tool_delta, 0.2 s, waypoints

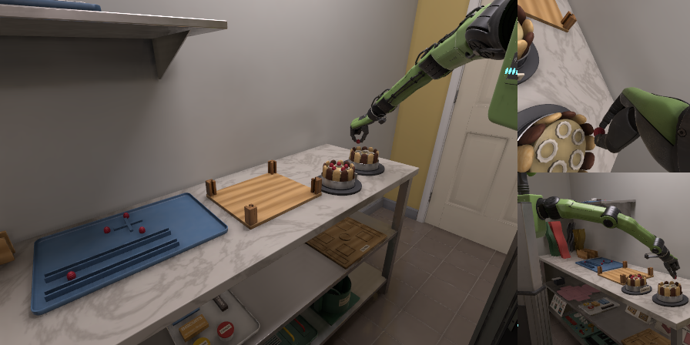R 472 367 1239, 18 93 32, -87 0 48, 5, tips 16 32 124, 16 60 126, 7 44 67, -10 42 59. Base. Camera 1323, -1 39 92, 100 3 0

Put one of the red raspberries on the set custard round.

R501498504501499503495t501507499i501494498m500500501r500500500
